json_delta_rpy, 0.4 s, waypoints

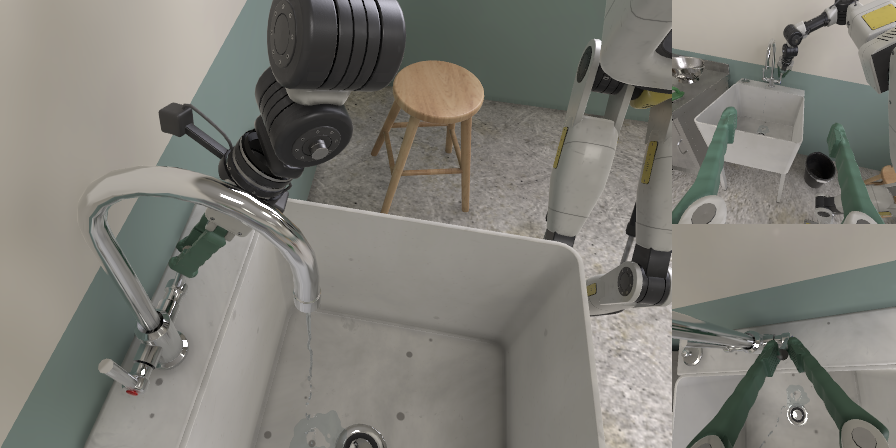R 526 -717 429, 19 -54 -82, -98 -7 -18, 12. L 417 94 664, 11 -96 -25, -99 -11 -2, 124. Camera 821 -495 940, -59 -9 -80, -19 98 2

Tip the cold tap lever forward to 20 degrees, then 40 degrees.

{"right": {"position": {"x": 1.6, "y": 3.4, "z": 0.0}, "rotation": {"roll": 0.4, "pitch": -0.1, "yaw": 0.2}, "grip": 0.00}, "left": {"position": {"x": 0.5, "y": 0.6, "z": -0.2}}}
